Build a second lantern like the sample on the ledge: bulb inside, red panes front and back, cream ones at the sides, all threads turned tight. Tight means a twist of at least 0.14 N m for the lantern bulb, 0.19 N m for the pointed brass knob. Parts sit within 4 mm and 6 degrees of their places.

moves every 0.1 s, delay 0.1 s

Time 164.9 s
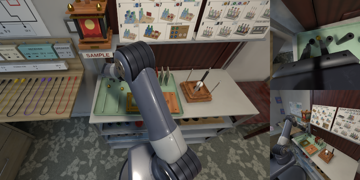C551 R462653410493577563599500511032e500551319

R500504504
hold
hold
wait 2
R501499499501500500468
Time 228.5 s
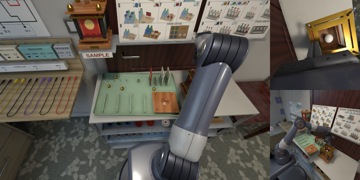C551 R610629395535594503508500400005e559545320

hold
hold
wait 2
R496487498500500500507
R489476496500499500500
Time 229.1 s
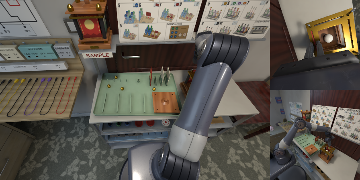C551 R610629395534594503508500400015e559544319

R480473489500493499500
R474477483500487500500
R470483484500483500500
R469491490500482500500
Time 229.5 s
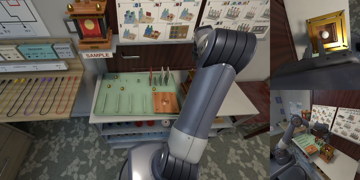C551 R601618390534594508521500402021e552535309

R467499498499481500500
R467502503499481500500
R467504507500481501500
R467505509500482501500
